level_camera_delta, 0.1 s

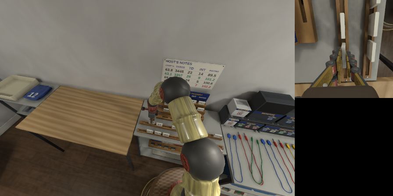R 43 917 542, 0 100 0, -22 1 -98, 9. Base. Camera 991, 0 74 67, 100 0 0

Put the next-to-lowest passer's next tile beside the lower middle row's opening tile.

R505455502500500500491
